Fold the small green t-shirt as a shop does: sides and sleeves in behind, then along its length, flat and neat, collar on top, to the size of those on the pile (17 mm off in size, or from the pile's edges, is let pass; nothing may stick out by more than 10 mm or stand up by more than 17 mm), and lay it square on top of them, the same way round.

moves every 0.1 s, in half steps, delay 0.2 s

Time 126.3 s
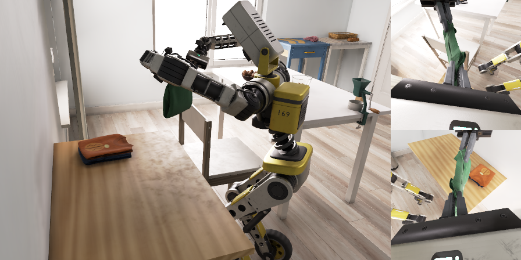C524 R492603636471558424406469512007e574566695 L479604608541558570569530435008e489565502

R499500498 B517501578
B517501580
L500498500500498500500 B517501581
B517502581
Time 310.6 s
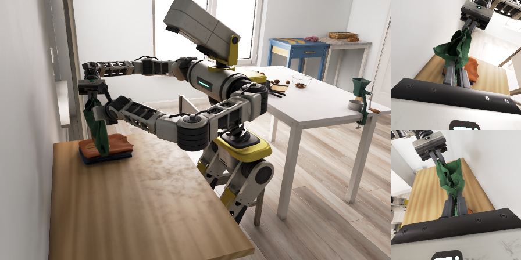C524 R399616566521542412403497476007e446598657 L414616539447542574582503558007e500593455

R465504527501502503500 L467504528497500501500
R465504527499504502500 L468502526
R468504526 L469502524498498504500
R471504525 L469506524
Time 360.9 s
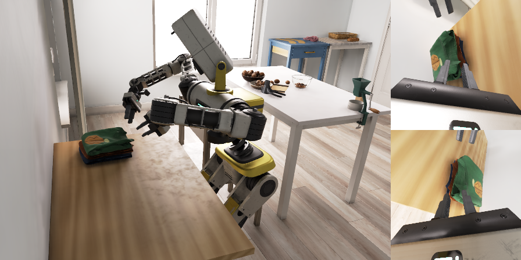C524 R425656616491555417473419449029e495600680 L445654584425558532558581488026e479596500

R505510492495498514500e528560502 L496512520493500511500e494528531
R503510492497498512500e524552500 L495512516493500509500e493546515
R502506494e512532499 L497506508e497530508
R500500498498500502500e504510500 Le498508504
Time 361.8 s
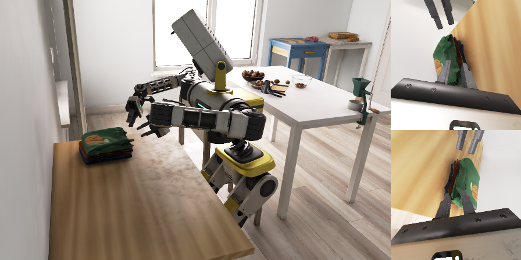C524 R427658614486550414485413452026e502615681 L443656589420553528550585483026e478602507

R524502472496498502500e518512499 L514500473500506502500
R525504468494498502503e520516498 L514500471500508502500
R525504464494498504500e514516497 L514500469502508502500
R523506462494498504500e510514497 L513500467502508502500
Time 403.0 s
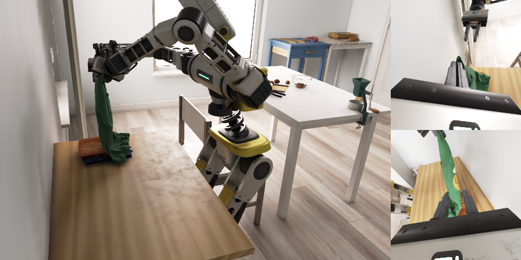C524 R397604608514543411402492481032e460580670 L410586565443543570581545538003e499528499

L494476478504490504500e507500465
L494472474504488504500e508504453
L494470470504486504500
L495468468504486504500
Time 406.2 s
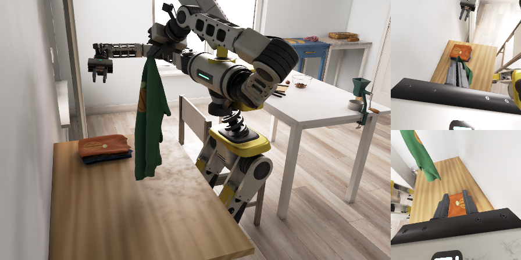C524 R397604608514543411402492481032e460580670 L470557519443563553582535546003e552543444

L562506495494516497500e531524489
L560506495494516497500e529522492
L556508497494516498500
L552508498494516498500
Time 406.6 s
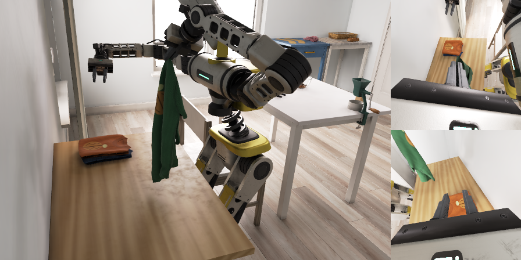C524 R397604608514543411402492481032e460580670 L484558518452567557588535533003e559548441

L548508496494514498500
L542508497494514498500
L534506499496510498500
L518502501498506500500
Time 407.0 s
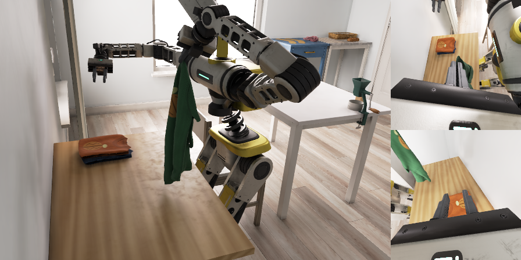C524 R397604608514543411402492481032e460580670 L494560518458569559591536521003e564552440

L504500500500502500500
hold
hold
hold
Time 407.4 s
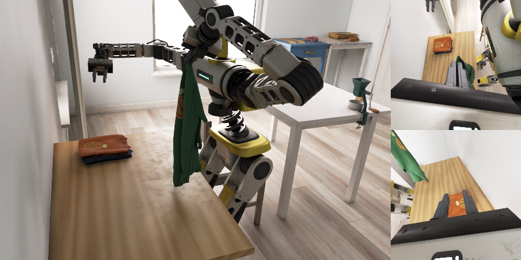C524 R397604608514543411402492481032e460580670 L497560518460570559591536519003e565553440

E506503
E529511
E561523
E593534
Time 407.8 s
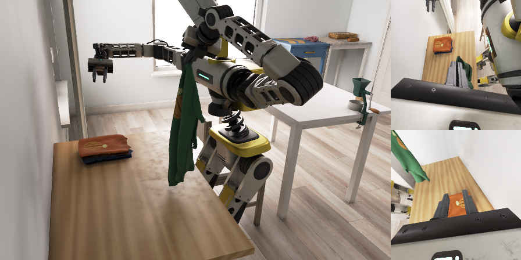C524 R397604608514543411402492481032e460580670 L497560518460570559591536519003e565553440

E611541
E610541
E590533
E556521
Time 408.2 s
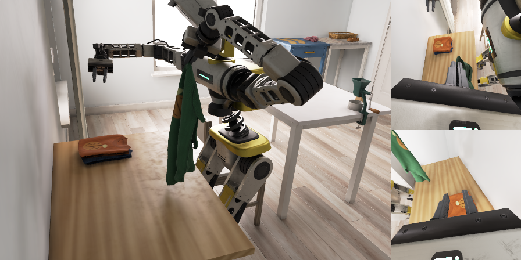C524 R397604608514543411402492481032e460580670 L497560518460570559591536519003e565553440

hold
hold
hold
hold
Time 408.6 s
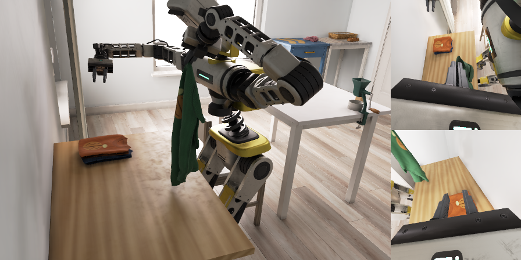C524 R397604608514543411402492481032e460580670 L497560518460570559591536519003e565553440

hold
hold
hold
hold
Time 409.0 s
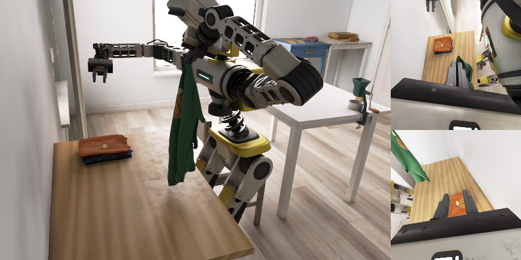C524 R397604608514543411402492481032e460580670 L497560518460570559591536519003e565553440

hold
hold
hold
hold
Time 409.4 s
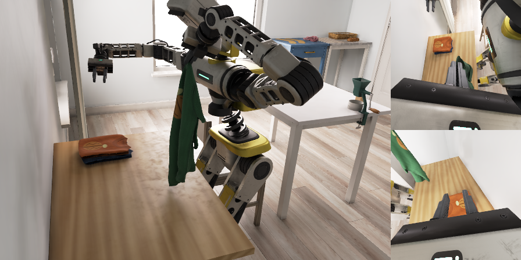C524 R397604608514543411402492481032e460580670 L497560518460570559591536519003e565553440

hold
hold
hold
hold
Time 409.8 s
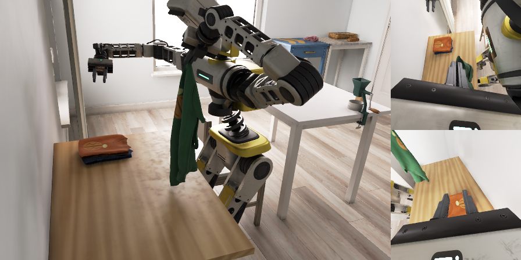C524 R397604608514543411402492481032e460580670 L497560518460570559591536519003e565553440

hold
hold
hold
hold
hold
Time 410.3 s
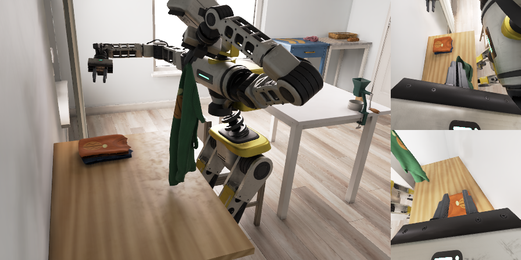C524 R397604608514543411402492481032e460580670 L497560518460570559591536519003e565553440

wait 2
L487506494501498498500
L474510488503494495500
L468514484504490493500
L464516481504490493500
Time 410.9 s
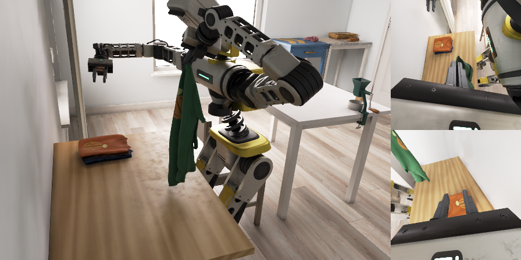C524 R397604608514543411402492481032e460580670 L495561517460570559591535521003e564553440

L463518480507490493500
L461520479507488493500e493498500
L459520478505486492500e490496501
L459522478505486492500
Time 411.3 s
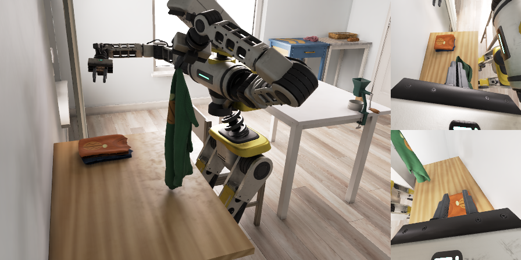C524 R397604608514543411402492481032e460580670 L487565513460570559591528529003e562554439

L457526479508486491500
L456528476508486491500
L456530476507486490500
L456532476507486490500
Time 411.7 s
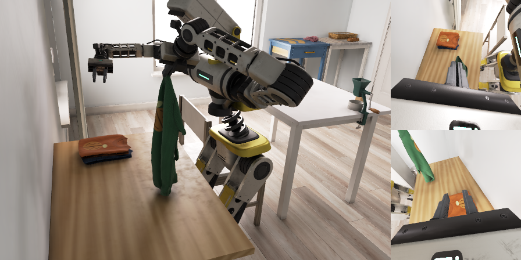C524 R397604608514543411402492481032e460580670 L477570508458569559589520540003e558555438

L457536474507486490500
L457538474507484493500
L457542474508484491500e484502499
L457544474508486491500
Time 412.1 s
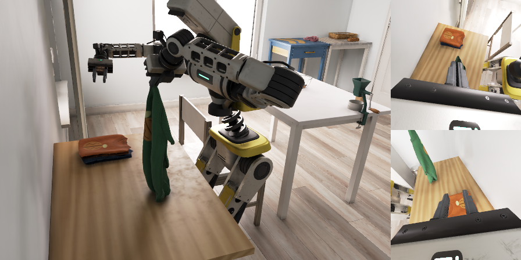C524 R397604608514543411402492481032e460580670 L468578502457569558586511550003e553556438

R500500500 L458546473507486490500
L460550474507484490500
L460550474507484490500
L458550473508484491500
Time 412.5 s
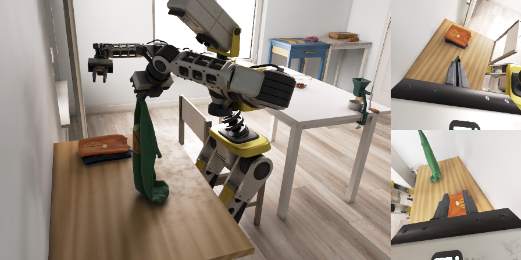C524 R397604608514543411402492481032e460580670 L458588497456569557580502560003e548558437

L458552473509482489500
L458554473509482489500
L458556473509482489500
L458558470510482488500
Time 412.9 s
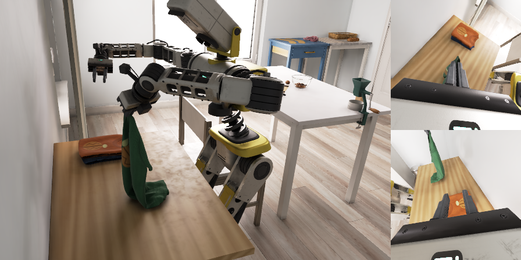C524 R397604608514543411402492481032e460580670 L449600491455569556572491569003e542561437

L459558471510482488500e466512504
L459560471509482489500
L461558472509480489500
L463560473510480488500
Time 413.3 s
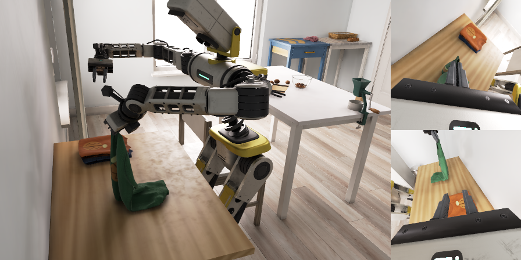C524 R397604608514543411402492481032e460580670 L440612484453569555561479577003e534565438

L466558475510482488500
L468558476509482489500
L471558479509482489500
L473558480510482488500
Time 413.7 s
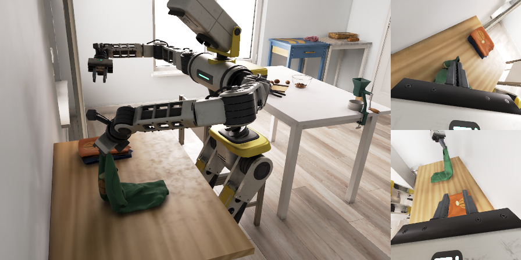C524 R397604608514543411402492481032e460580670 L432626479452569554547468582003e527572439

L473554480510482488500
L473554482510482488500
L477554485510482488500
L479552484509482489500
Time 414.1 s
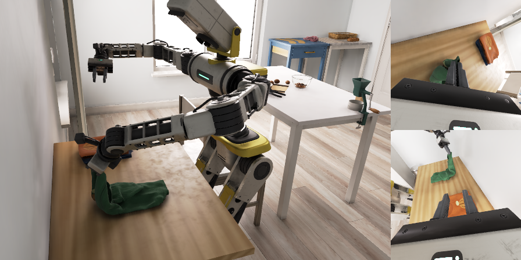C524 R397604608514543411402492481032e460580670 L425638474451569553532458585003e520579441

L483550486509482489500
L485550490509484489500
L487548491508486491500
L488544492507488493500
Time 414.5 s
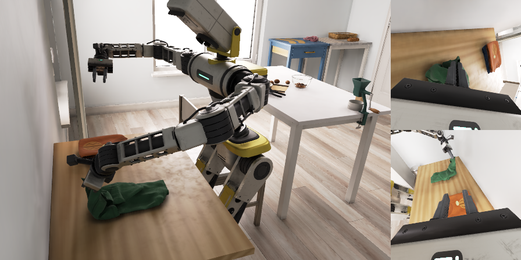C524 R397604608514543411402492481032e460580670 L421650471450569552517449584003e515586444

L490542493507488493500
L492540495507490493500
L491538496506492494500
L493536496506492494500
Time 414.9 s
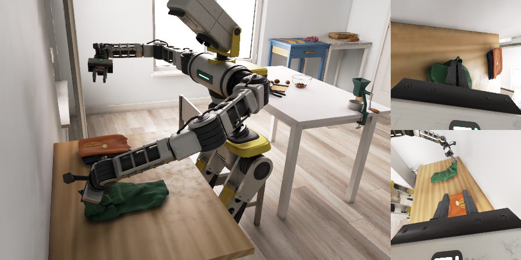C524 R397604608514543411402492481032e460580670 L419660469450569552506443582003e511593447

L497532498504492493500
L497528498503492495500
L497516501502496497500
L498506499
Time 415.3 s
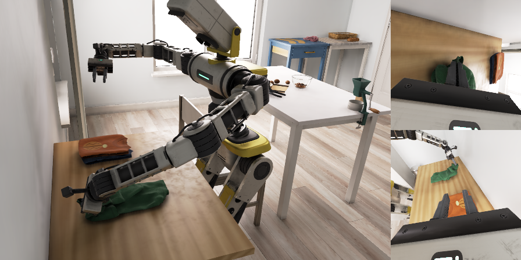C524 R397604608514543411402492481032e460580670 L417667469450569552499440580003e509598450

hold
hold
R493516500503500499497
R484536499507500500500
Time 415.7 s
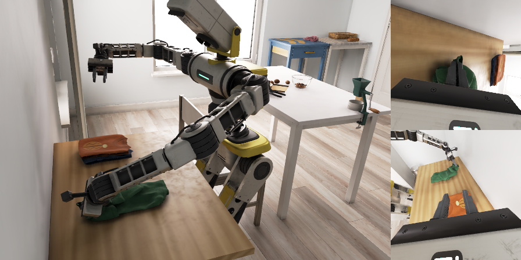C524 R397604608514543411402492481032e460580670 L417669468450570552497439579003e508598451

R476548496512500500500
R473554497516502501492
R473560497516502501500
R472564496518502502495
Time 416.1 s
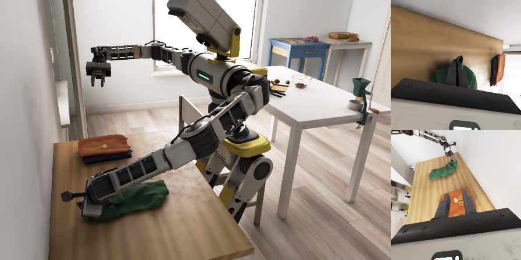C524 R393612607514548414402493480021e456581667 L417669469450570552497439579003e508598451

R470568495518502502500
R471570493519502503495
R472574491521502501500
R472572491521502501500
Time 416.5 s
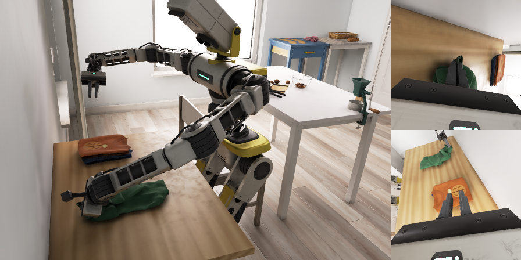C524 R387626606512559420402494481011e450583662 L417669469450570552497439579003e508598451

R473572490521502501500
R475570491521504501496
R478566490521504501500
R478562490521504501495
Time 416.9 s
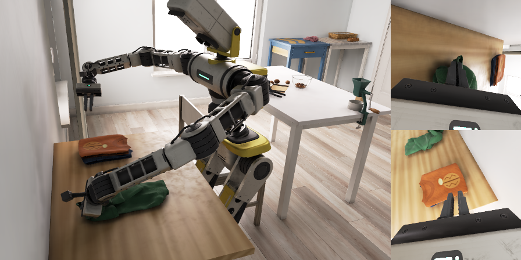C524 R381642604511571431402496481004e443587655 L417669469450570552497439579003e508598451

R482558491518504502500
R485552490516502501500
R487544491515502503500
R488536492513502502500
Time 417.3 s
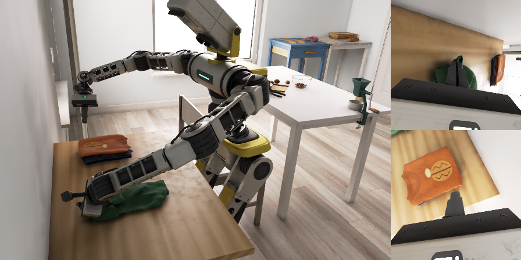C524 R377656602508580441401498484000e439590648 L417669469450570552497439579003e508598451

R495520497
hold
hold
R500500500
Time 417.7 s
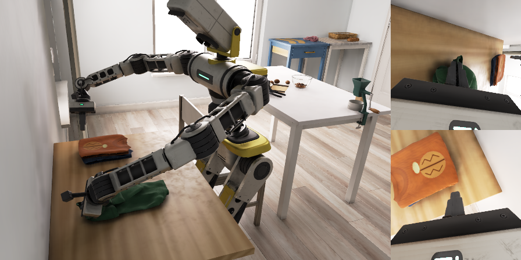C524 R375662601507585447401499484000e437592645 L417669469450570552497439579003e508598451

hold
R501502498
R499508497
R501516496
R501522491
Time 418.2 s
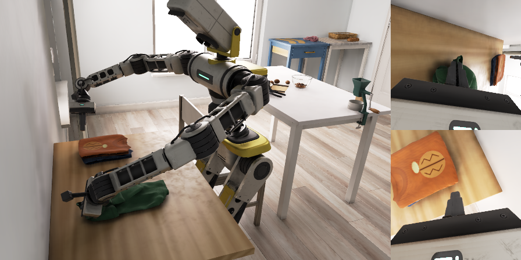C524 R375663601507585447401499484000e437592645 L417669469450570552497439579003e508598451

R502524489
R503524488
R506522487
R506518487
